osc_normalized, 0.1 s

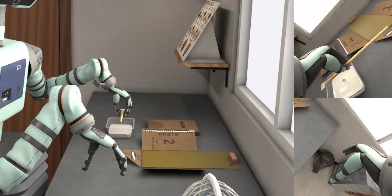R 460 -250 142, 0 0 -100, 100 0 0, 81, tips 13 -10 103, 18 89 104, 3 90 105. L 369 427 106, 2 -9 -100, -98 -19 0, 5, tips 13 -31 105, 17 -48 106, 4 -49 105. Base. Camera 734 -1392 606, -14 96 -23, 99 15 3

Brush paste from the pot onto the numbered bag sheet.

[0.001, 0.002, 0.000, 0.000, 0.000, 0.000, -1.00, 0.000, 0.000, 0.000, 0.000, 0.000, 0.000, 0.000, 0.000, 0.000, -0.027, 0.082, -0.050, 0.034, 0.003, 0.004, 1.00, 0.000, 0.000, 0.000, 0.000, 0.000, 0.000, 0.000, 0.000, 0.000, 0.000, 0.000, 0.000]
